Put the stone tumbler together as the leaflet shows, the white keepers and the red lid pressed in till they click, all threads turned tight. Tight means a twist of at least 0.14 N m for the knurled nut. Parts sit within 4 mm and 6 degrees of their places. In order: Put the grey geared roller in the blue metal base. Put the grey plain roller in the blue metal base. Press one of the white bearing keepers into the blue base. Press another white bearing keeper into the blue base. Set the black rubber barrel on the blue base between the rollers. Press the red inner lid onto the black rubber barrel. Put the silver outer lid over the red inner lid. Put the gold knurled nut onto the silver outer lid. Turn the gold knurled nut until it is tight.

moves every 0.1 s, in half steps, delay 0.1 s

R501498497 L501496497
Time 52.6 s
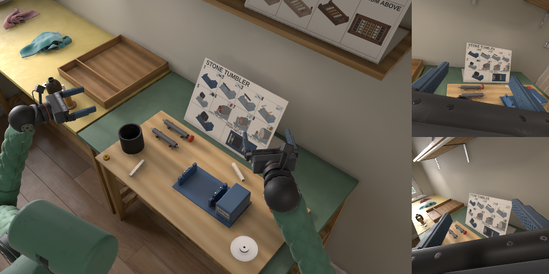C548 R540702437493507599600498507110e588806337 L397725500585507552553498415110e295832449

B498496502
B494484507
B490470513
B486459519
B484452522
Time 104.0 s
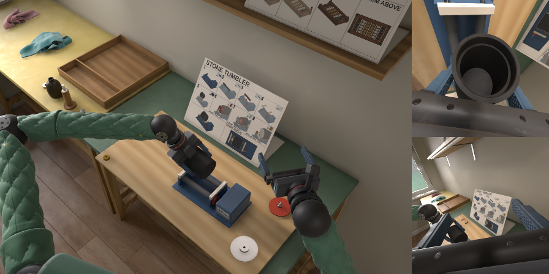C548 R549702419482507598598498518110e608805326 L495775464558581493565460565082e337731462

L506510493491496493500
hold
L501498497
L501496497500500500500
L499496498
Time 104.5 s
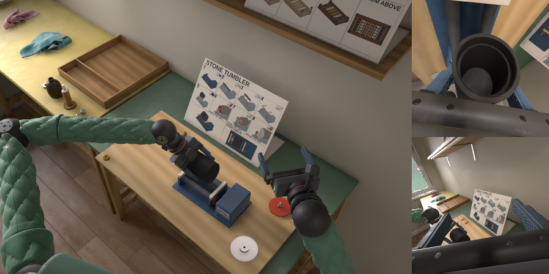C548 R549702419482507598598498518110e608805326 L497778462563577488560462571082e336735463

hold
L499502498
L501508497
L501516497
L499524498e510508504
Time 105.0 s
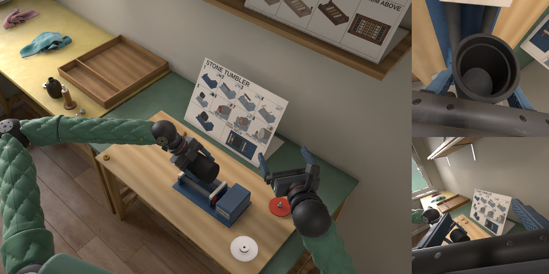C548 R549702419482507598598498518110e608805326 L497779462563577488560462571082e336735463

L499528496
L499524496
L499518498
L499512498
L501506497
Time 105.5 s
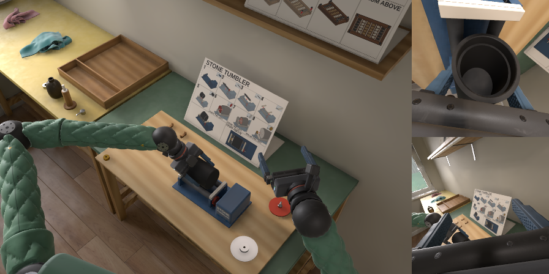C548 R549702419482507598598498518110e608805326 L497787462563577488560462571082e336737463

L501502497
hold
L499496496
hold
hold
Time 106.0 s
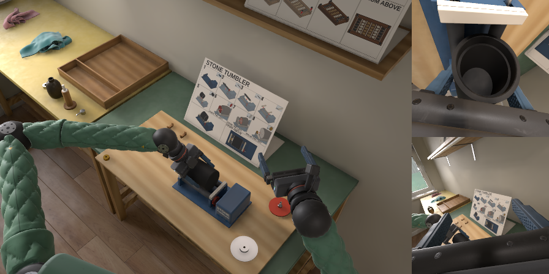C548 R549702419482507598598498518110e608805326 L497788462563577488560462571082e336738463

L501496497498500501528
hold
hold
L499498498
hold
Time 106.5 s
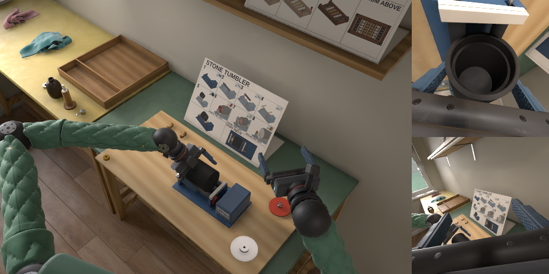C548 R549702419482507598598498518110e608805326 L497788462563577487560463571110e336738463

hold
hold
hold
hold
hold
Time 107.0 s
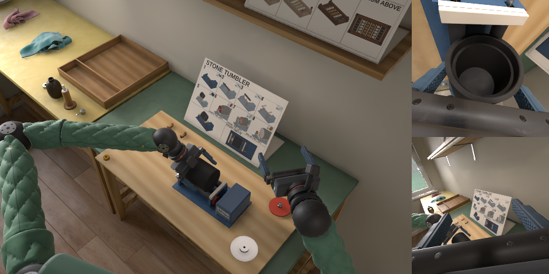C548 R549702419482507598598498518110e608805326 L497788462563577487560463571110e336738463

L499498498
hold
hold
hold
L497492497
L490484497
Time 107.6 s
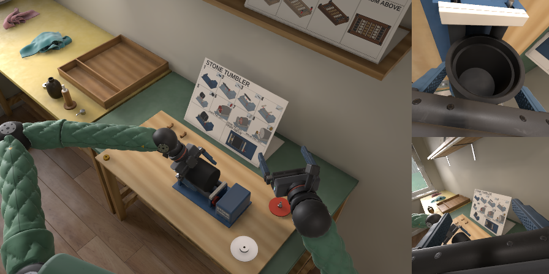C548 R549702419482507598598498518110e608805326 L497788462563577487560463571110e336738463

L483474500
L475466503502500499500
L469458504
L467452504503502501500
L469446504510506503500e487478490
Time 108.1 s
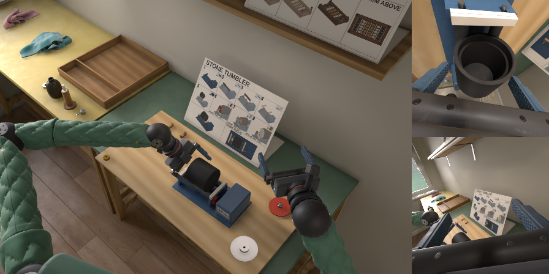C548 R549702419482507598598498518110e608805326 L491782463563577488559462571110e330737460

L475440502519510505500
L491438499532518509500
L509442496539524512465
L529450491546526514500
L545462484551528514500
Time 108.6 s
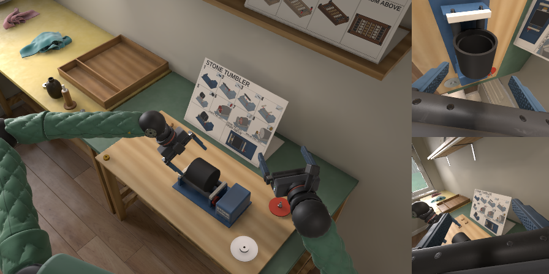C548 R549702419482507598598498518110e608805326 L487766464557582498571453552110e330729459

L564478476551528514500
L579492472549528515500e609452530
L589506471549528515500e623450526
L595516468548526513500e630458523
L596524466545524510500e635472519
